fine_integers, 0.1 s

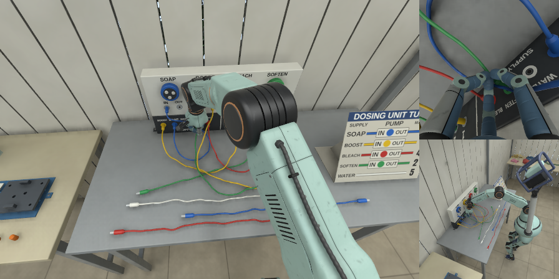R 642 196 64, 21 0 -98, 97 16 20, 0, tips 0 -7 148, 11 4 148, -6 2 147. Base. Head -6 49. Camera 49 202 676, 66 -7 -75, -10 -99 0
64213,19579,6415,19248,22665,1979,6,0,-675,14760,1063,425,14795,-550,210,14749,0,0,0,-1020,8510

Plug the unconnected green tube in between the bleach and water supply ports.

64457,19541,6451,19200,22613,2043,710,0,885,13911,-914,-521,13575,1223,-684,13506,2,5,-1,-1029,8508
